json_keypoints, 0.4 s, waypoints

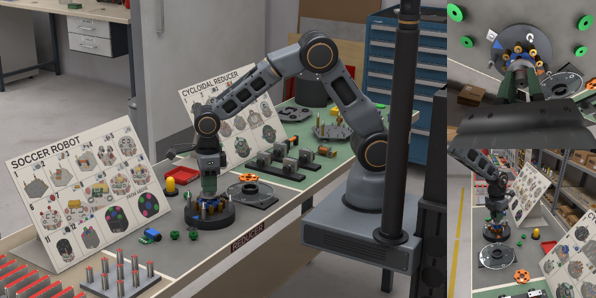R 430 260 104, 0 0 -100, 66 -75 0, 23. Base. Camera -544 1677 899, 51 -78 -37, -84 -54 -2
{"arm": {"points": [430.4, 260.1, 223.8, 415.9, 275.9, 103.8, 444.5, 243.5, 103.8]}, "base": [0.0, 0.0, 0.000]}

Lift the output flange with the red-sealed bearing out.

{"arm": {"points": [446.0, 284.0, 267.3, 432.8, 297.7, 147.4, 457.1, 268.6, 147.3]}}
